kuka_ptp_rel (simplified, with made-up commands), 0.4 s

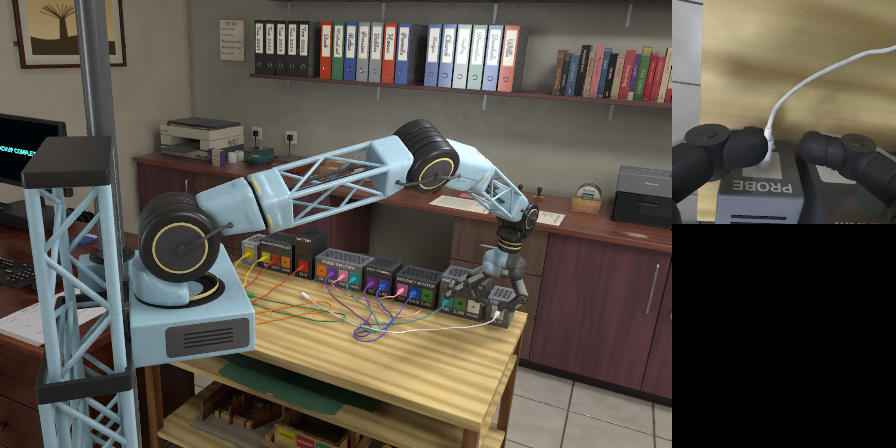R joints 1 71 29 55 -26 63 -117, 908 189 881, -9 6 -99, -77 63 11, 19, tips 0 -23 158, 30 124 157, 0 20 160, -30 125 157. Torso joints 585. Base. Camera -9 -986 1565, 33 89 -31, 94 -34 4

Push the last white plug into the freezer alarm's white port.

PTP_REL {A1 -0.65, A2 -6.68, A3 1.21, A4 13.17, A5 -1.30, A6 -5.25, A7 0.42}
GRIP(19.5)
